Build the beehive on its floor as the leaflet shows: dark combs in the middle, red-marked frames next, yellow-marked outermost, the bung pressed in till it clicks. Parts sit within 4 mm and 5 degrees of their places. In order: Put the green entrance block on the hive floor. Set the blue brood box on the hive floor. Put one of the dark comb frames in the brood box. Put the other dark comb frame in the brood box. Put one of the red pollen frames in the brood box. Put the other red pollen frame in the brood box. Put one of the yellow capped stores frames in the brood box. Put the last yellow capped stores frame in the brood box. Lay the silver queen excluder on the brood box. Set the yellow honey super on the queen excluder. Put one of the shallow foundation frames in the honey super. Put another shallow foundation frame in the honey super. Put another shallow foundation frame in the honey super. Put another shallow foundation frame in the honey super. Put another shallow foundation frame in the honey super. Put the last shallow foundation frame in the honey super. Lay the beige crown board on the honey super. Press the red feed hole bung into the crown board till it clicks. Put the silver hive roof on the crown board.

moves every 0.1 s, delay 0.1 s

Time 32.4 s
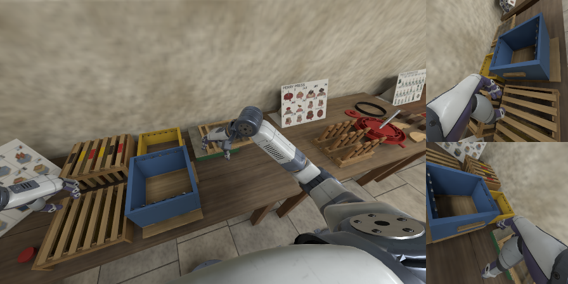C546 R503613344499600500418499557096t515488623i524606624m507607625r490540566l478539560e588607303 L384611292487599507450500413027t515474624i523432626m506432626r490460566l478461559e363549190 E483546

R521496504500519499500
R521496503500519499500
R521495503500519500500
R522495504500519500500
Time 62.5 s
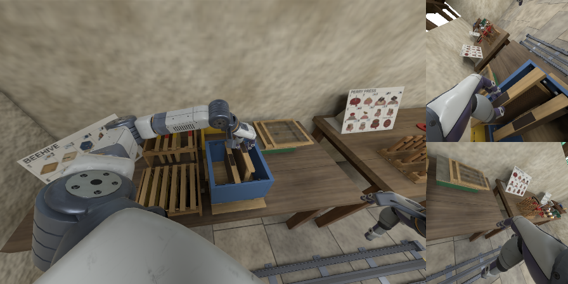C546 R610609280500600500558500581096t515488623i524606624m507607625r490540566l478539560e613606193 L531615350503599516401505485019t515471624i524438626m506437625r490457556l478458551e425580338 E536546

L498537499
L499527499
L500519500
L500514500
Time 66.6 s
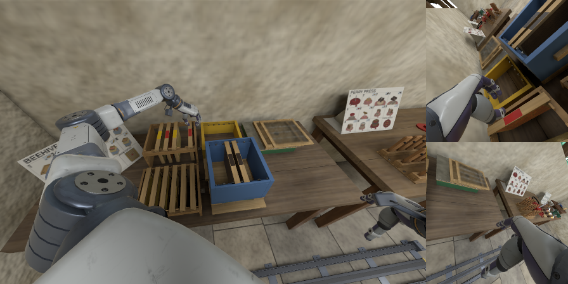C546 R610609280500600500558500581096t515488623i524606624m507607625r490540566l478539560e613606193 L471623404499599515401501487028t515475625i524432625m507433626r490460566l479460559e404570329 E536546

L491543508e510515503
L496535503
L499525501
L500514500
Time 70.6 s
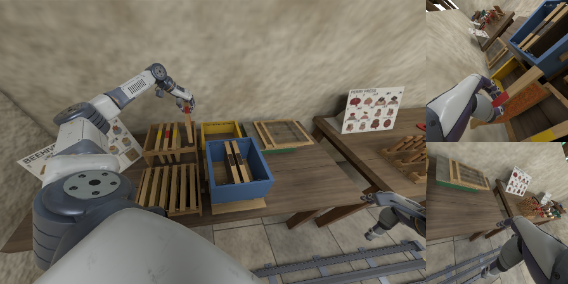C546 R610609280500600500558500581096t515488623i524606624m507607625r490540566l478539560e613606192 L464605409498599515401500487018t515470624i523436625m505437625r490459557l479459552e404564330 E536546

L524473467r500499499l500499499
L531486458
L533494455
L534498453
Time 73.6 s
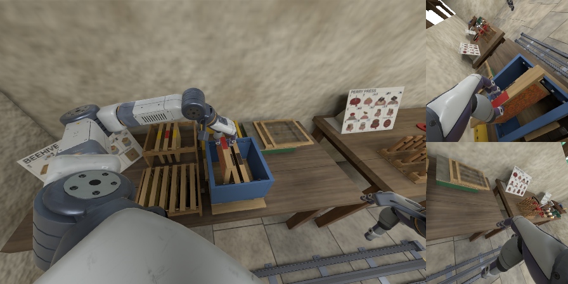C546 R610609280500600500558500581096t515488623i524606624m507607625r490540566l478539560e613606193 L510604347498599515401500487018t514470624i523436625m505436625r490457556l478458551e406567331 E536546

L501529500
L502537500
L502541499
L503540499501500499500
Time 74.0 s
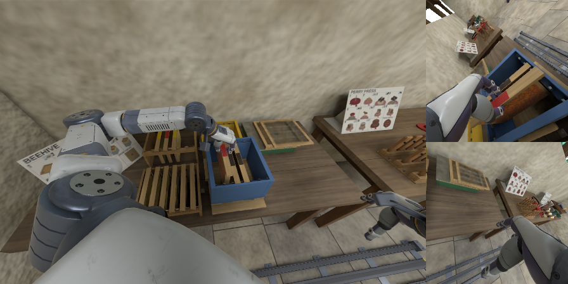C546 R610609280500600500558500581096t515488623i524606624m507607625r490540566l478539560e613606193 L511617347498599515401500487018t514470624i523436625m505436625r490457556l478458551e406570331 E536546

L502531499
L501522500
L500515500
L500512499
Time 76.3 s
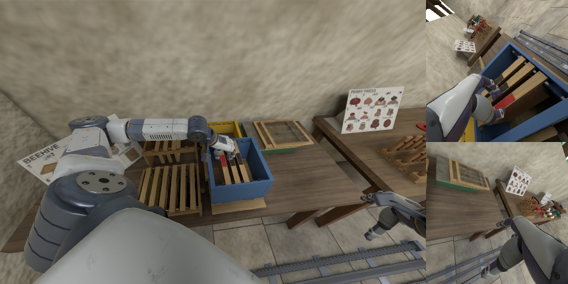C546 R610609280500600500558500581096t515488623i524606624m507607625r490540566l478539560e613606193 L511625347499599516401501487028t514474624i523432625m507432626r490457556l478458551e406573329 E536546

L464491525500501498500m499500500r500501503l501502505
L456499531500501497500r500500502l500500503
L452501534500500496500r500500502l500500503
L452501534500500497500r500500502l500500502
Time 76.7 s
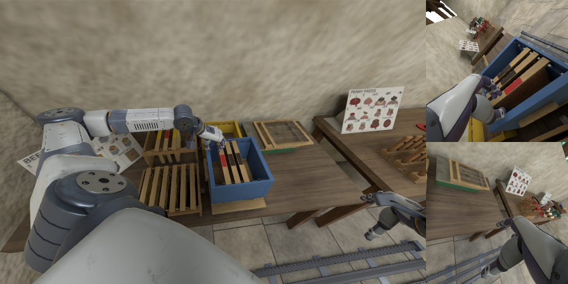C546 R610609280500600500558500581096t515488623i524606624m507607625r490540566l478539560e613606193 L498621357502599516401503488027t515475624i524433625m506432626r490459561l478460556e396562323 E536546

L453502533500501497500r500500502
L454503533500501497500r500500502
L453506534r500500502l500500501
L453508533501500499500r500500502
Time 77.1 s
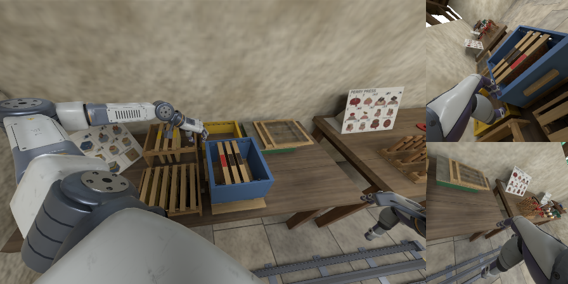C546 R610609280500600500558500581096t515488623i524606624m507607625r490540566l478539560e613606193 L481621369506599516401508489027t515475624i524433625m506432626r490459563l478460558e389552316 E536546

L453511532
L454512532r500501501l501501501
L455514532500501500500
L456514532
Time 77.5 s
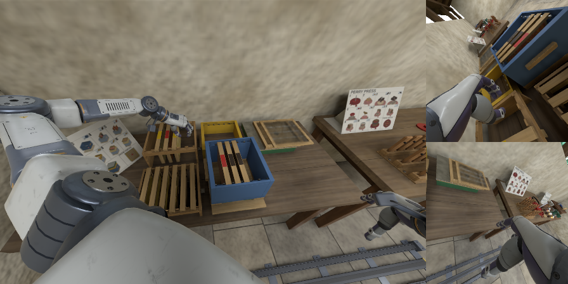C546 R610609280500600500558500581096t515488623i524606624m507607625r490540566l478539560e613606193 L459625384507598516401509488027t515475624i524433625m506432626r490459565l478461559e388550315 E536546

L455515532500500500500
L455516532
L457517531
L466522525
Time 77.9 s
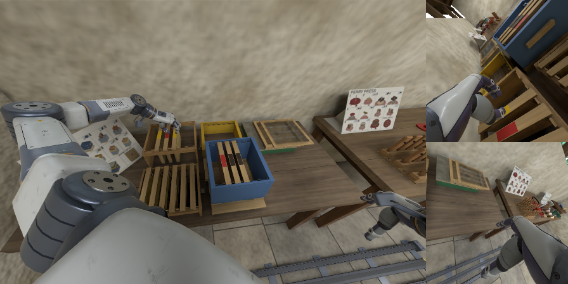C546 R610609280500600500558500581096t515488623i524606624m507607625r490540566l478539560e613606193 L440631398508598516401510489027t515475624i524433625m506432626r490460566l479461560e391556319 E536546

L478530516
L489530508e514517511
L496523503
L499512501
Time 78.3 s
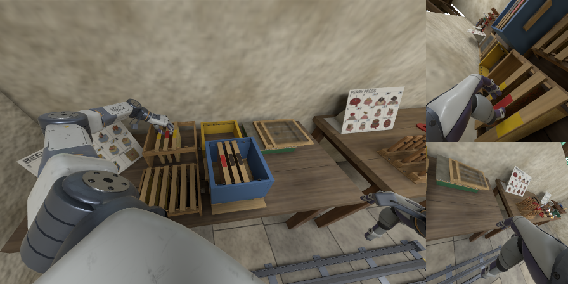C546 R610609280500600500558500581096t515488623i524606624m507607625r490540566l478539560e613606192 L430642405509598516401510489027t515475624i524433625m506432626r490460566l479461560e397566324 E536546

L500506499
hold
hold
hold
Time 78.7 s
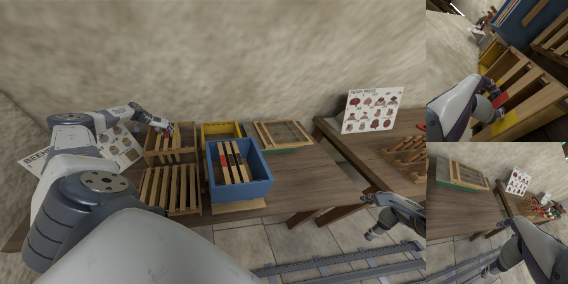C546 R610609280500600500558500581096t515488623i524606624m507607625r490540566l478539560e613606193 L430646405508598516401510489027t515474624i524433625m506432625r490460566l479461560e399568325 E536546

hold
hold
hold
hold
Lm501499500
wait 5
Lt501501501
hold
Lt500495500i500504500m500504500
L500501500t500494499
L500502500t500494499i500504500m499505500
Lt500498499i500499500m499500500
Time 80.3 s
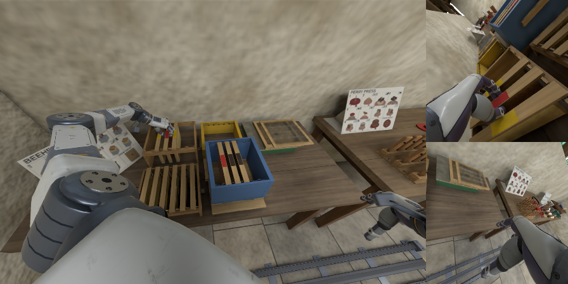C546 R610609280500600500558500581096t515488623i524606624m507607625r490540566l478539560e613606193 L430646405508598516401510489021t515472625i524435625m507435625r490460566l479461560e398568325 E536546

Lt501489497i499504499m499504498r500500499l500499499
Lt502480494i499509497m500508496r500500497l500500497
Lt503476491i498512496m500511495l501500497
L501500500t502477492r500500497l501500497
L501497500r500500497l501499497
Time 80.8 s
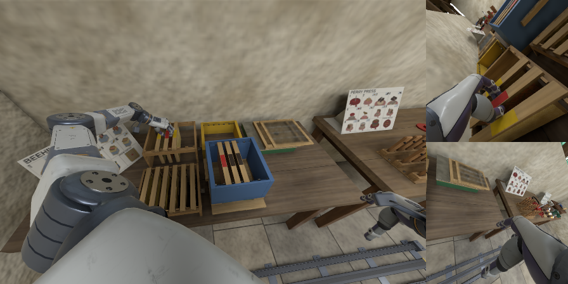C546 R610609280500600500558500581096t515488623i524606624m507607625r490540566l478539560e613606193 L430646405508598516401510489019t515470624i523436625m506436624r491460563l479461557e399568325 E536546

L500488500
L500475501r500500497l500500498
L500458500l500500498
L500448499r499499497l500500498
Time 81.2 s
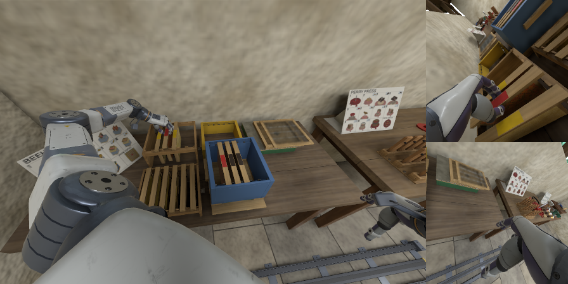C546 R611609280500600500558500581096t515488623i524606624m507607625r490540566l478539560e613606192 L430640405508598516401510489019t515470624i523436625m507436624r491460560l479460554e397565323 E536546

L500442499
L501442500l500499499
L501443500
L503444499t502477492r500499499l500499499
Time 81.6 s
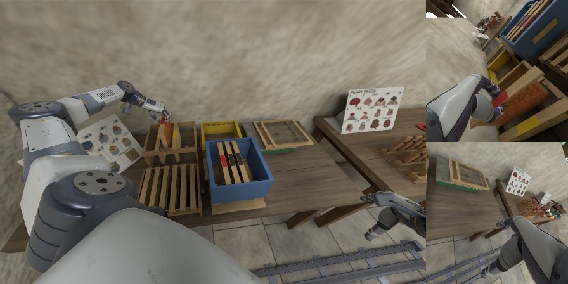C546 R611609280500600500558500581096t515488623i524606624m507607625r490540566l478539560e613606193 L430617405508598516401509489019t515470624i523436625m507436624r490459557l479460552e392557320 E536546

L512450494
L524459488
L537472482r500498499l500499499
L546483478
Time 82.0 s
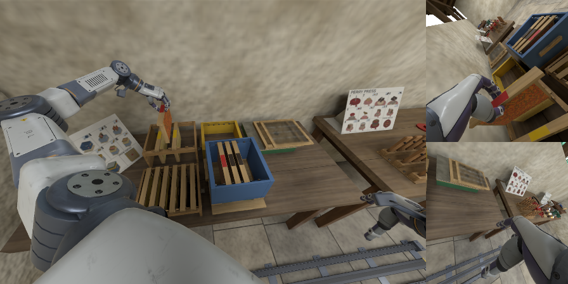C546 R611609280500600500558500581096t515488623i524606624m507607625r490540566l478539560e613606192 L437598402507598516401509489019t515470624i523436625m507436624r490459556l478459551e390552317 E536546

L550489475
L550490475
L550490476
L550491476
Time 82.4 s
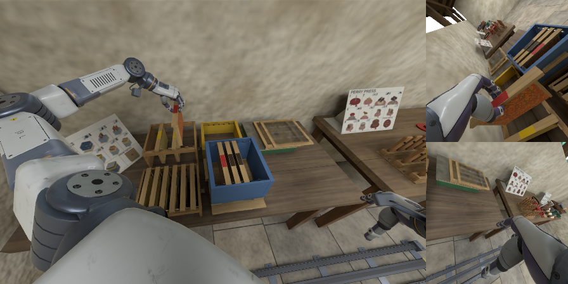C546 R610609280500600500558500581096t515488623i524606624m507607625r490540566l478539560e613606192 L457593392507598516401509489019t515470624i523436625m507436624r490457556l478458551e388550315 E536546

L551493475
L551495475
L551497475
L552498475
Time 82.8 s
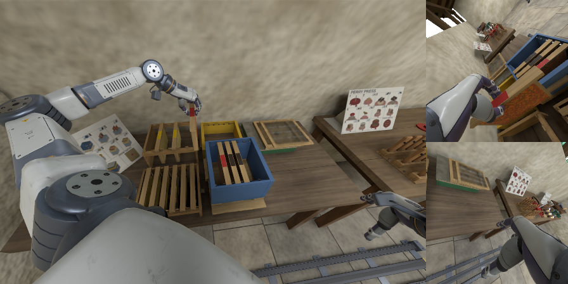C546 R610609280500600500558500581096t515488623i524606624m507607625r490540566l478539560e613606193 L478591382507598516401509489019t515470624i523436625m507436624r490457556l478458551e391552318 E536546

L551499475e519515520
L551499475500499499500e523515521
L551498475e528516523
L551499475e532517524
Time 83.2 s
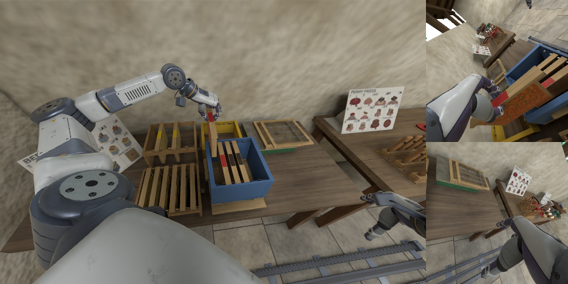C546 R610609280500600500558500581096t515488623i524606624m507607625r490540566l478539560e613606193 L499591372508598516401510488019t515470624i523436625m507436624r490457556l478458551e398559326 E536546

L550499476e535514524
L551500475e540512524
L550499475
L550499475
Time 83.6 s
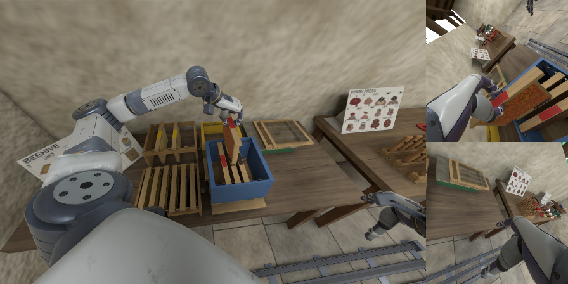C546 R610609280500600500558500581096t515488623i524606624m507607625r490540566l478539560e613606193 L521591362508598516401510488019t515470624i523436625m507436624r490457556l478458551e413565336 E536546

L547499476
L541499479
L528503486
L516506492
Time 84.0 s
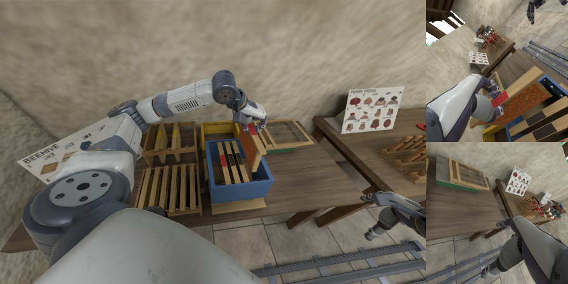C546 R610609280500600500558500581096t515488623i524606624m507607625r490540566l478539560e613606193 L537591353508598516401510488019t515470624i523436625m507436624r490457556l478458551e431570343 E536546

hold
L501501498
hold
hold
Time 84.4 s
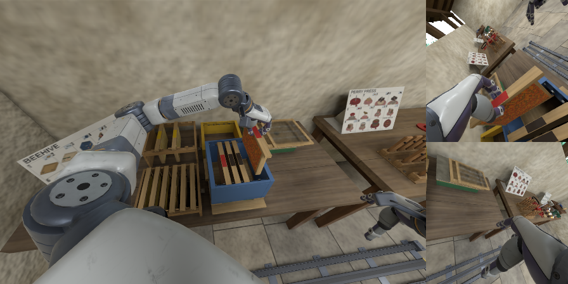C546 R611609280500600500558500581096t515488623i524606624m507607625r490540566l478539560e613606193 L542593351508598516401510488019t515470624i523436625m507436624r490457556l478458551e435571344 E536546

L500499500
hold
hold
hold
hold
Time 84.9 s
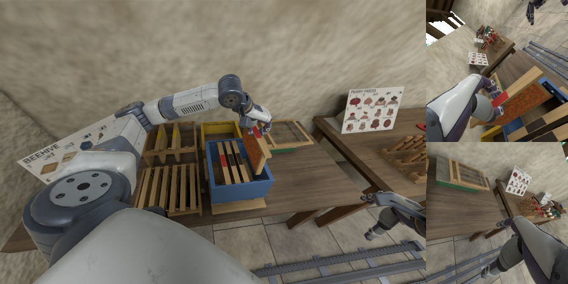C546 R610609280500600500558500581096t515488623i524606624m507607625r490540566l478539560e613606193 L542593351508598516401510488019t515470624i523436625m507436624r490457556l478458551e435571344 E536546

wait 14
L499507499500500501500
L499515499500500502500
L499521498500499502500
L500523499
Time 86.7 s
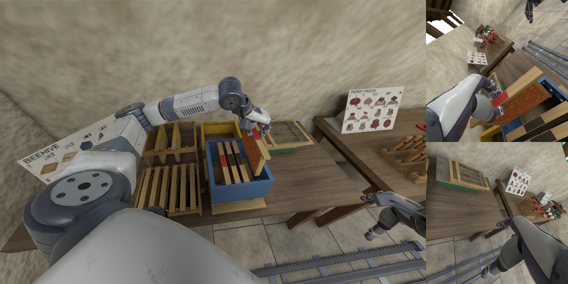C546 R610609280500600500558500581096t515488623i524606624m507607625r490540566l478539560e613606193 L541596351507598516401509488019t515470624i523436625m507436624r490457556l478458551e435572344 E536546

L499533499
L497543500
L496551499
L496552499
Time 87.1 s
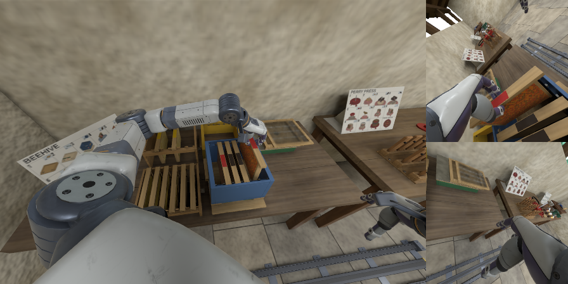C546 R610609280500600500558500581096t515488623i524606624m507607625r490540566l478539560e613606193 L541607351506599516401508487019t515470624i523436625m507436624r490457556l478458551e433578342 E536546

L497544499e495513493
L499532499
L500522500
L500515499
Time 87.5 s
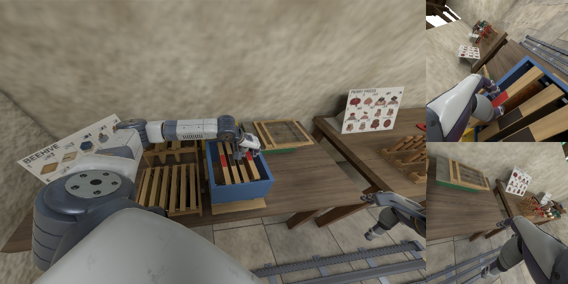C546 R610609280500600500558500581096t515488623i524606624m507607625r490540566l478539560e613606192 L540628351506599516401508487019t515470624i523436625m507436624r490457556l478458551e431584339 E536546

L499507499
L499502500
Lt501478492m499510496
hold
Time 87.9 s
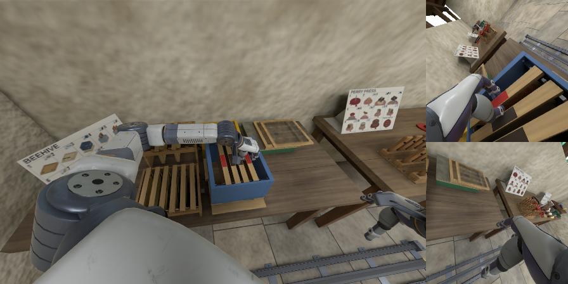C546 R610609280500600500558500581096t515488623i524606624m507607625r490540566l478539560e613606193 L540632351506598516401508487019t515469624i523436625m507436624r490457556l478458551e430586338 E536546

hold
hold
Lt500489497i500506498m500505498
Lt500501500i500501500m500501500
Lt500502500i500498500m500498500
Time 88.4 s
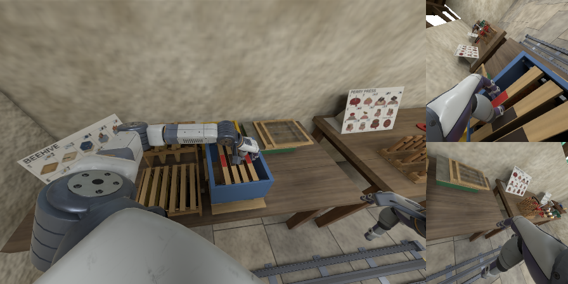C546 R610609280500600500558500581096t515488623i524606624m507607625r490540566l478539560e613606193 L540633351506599516401508487019t515469624i523436625m506435625r490457556l478458551e430586338 E536546

Lt500503500i499498500m500498500
L499500500
hold
hold
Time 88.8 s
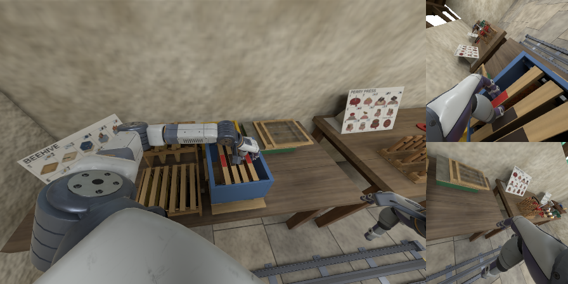C546 R610609280500600500558500581096t515488623i524606624m507607625r490540566l478539560e613606193 L540632351506598516401508487022t515470624i523433625m506433625r490457556l478458551e430586338 E536546

L499499500t500504501
L499493500i500501500
L499482500t500505501m500501500
L496474502
L489471506i501500500r500502502l500501502
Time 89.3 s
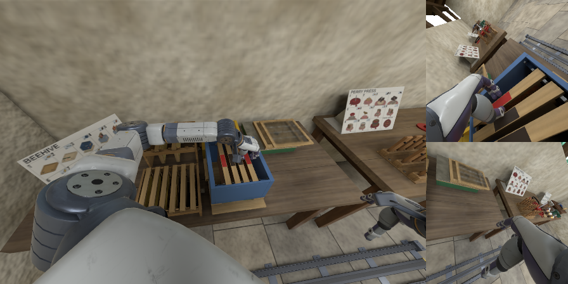C546 R610609280500600500558500581096t515488623i524606624m507607625r490540566l478539560e613606193 L539629351506599516401508487025t515473624i523434625m506433625r490457556l478458551e430585338 E536546

L477477513499501501500i501499500m500499500r500501504l500501503
L464488522498501501500r500503505l501502506
L454497527497500501500r500501506l501501503
L450501529497500501500i500499500l500500502
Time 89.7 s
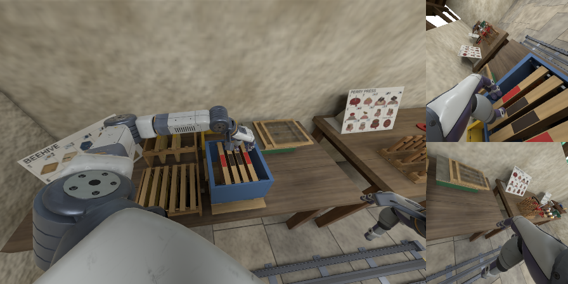C546 R610609280500600500558500581096t515488623i524606624m507607625r490540566l478539560e613606193 L531620356505599515401507488027t515475625i524433625m506433625r490459560l478459554e422578338 E536546

L449501529497500502500r500499503l500500502
L450501529497500502500r500500502
L450501530498500502500r500500502
L450501530498500502500l500500501
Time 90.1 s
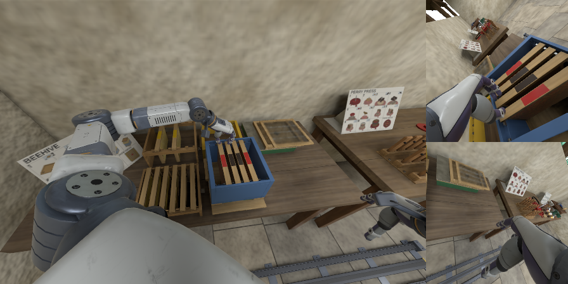C546 R611609280500600500558500581096t515488623i524606624m507607625r490540566l478539560e613606193 L510620368503599511401504487027t515475625i524432625m506432625r490459564l478460557e408570332 E536546

L450500529498500501500l500500501
L449501529497500501500r500500501
L449502530497500502500
L450503529l501501501
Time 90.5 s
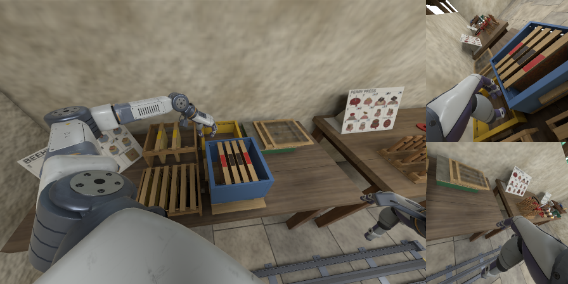C546 R610609280500600500558500581096t515488623i524606624m507607625r490540566l478539560e613606193 L491621378502600509401503487028t515475625i524432625m506432625r490460566l478460558e399564326 E536546

L451506529498500501500
L451509528
L452514528499501501500
L452518528e504503503
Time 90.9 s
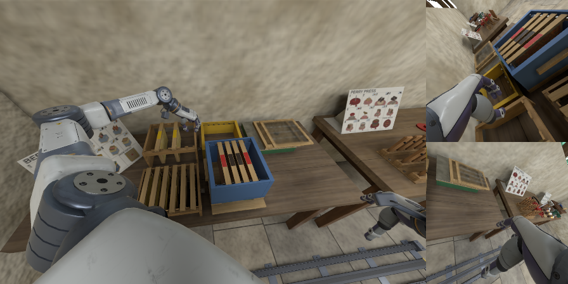C546 R610609280500600500558500581096t515488623i524606624m507607625r490540566l478539560e613606193 L468623392500600505401501487028t515475625i524432625m506432625r490460566l479461559e397562324 E536546

L454521527500500501500
L454522526
L462528521
L475533514
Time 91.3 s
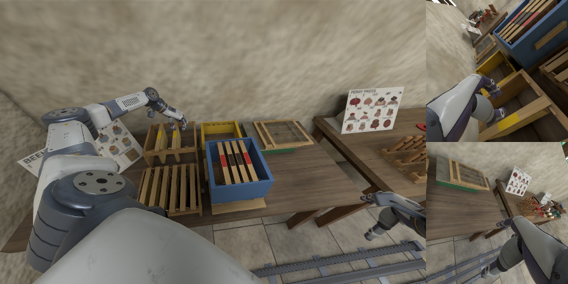C546 R610609280500600500558500581096t515488623i524606624m507607625r490540566l478539560e613606193 L448631403500600505401500488028t515475625i524432625m506432625r490460566l479461559e400565326 E536546

L487534507
L495526503
L499514501
L501506500
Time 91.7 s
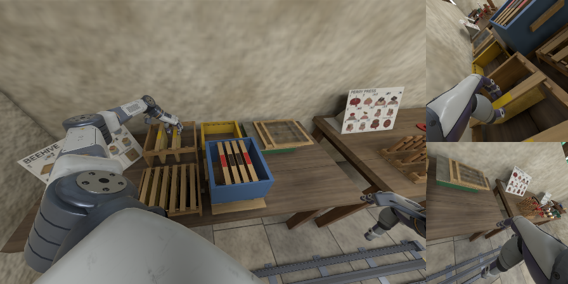C546 R610609280500600500558500581096t515488623i524606624m507607625r490540566l478539560e613606192 L441644407499600505401500488028t515475625i524432625m506432625r490460566l479461559e405572329 E536546

hold
hold
hold
hold
hold
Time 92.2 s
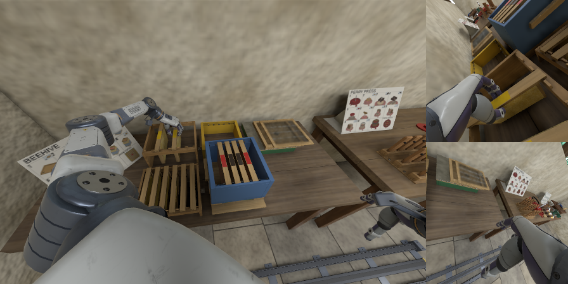C546 R610609280500600500558500581096t515488623i524606624m507607625r490540566l478539560e613606193 L441646407499600505401500488028t515475625i524432625m506432625r490460566l479461559e406573329 E536546

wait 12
Lt500495499i500503500m500503500
Lt500494499i500504500m500504500
Lt500494500i500504500m500504500
L500499500t500501500i500504500m500505500
Lt501494499i500502500m500503499r500500499
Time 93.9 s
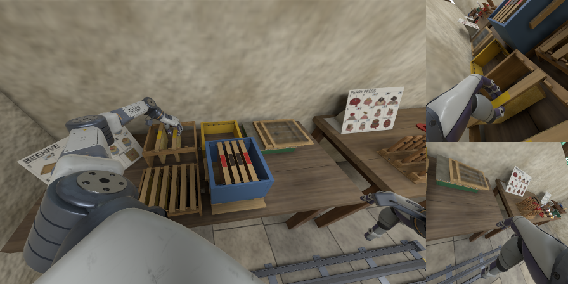C546 R610609280500600500558500581096t515488623i524606624m507607625r490540566l478539560e613606193 L441645407499600505401500488022t515472624i524435625m506435625r490460566l479461559e406573329 E536546

Lt502481494i499508497m500508496r500500497l500500498
Lt503470488i498513495m499512494
L500498499t504469487i498514495m499514494r500500497l501500497
L500496499t504469487i498515495m499515493r500500497
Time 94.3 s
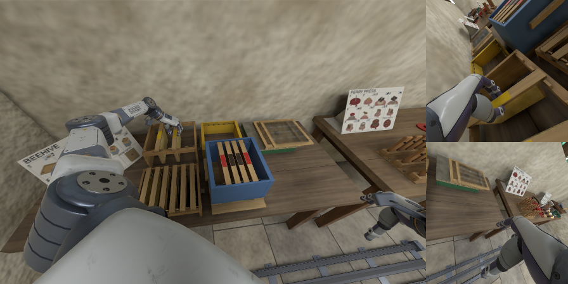C546 R610609280500600500558500581096t515488623i524606624m507607625r490540566l478539560e613606192 L441645407499600505401500488019t515470624i524436625m506436625r490460564l479461558e405573329 E536546

L500492500l501499498
L500482500r500500497l500500498
L501471500t503470487l500500498
L501458499r500500497l500500498
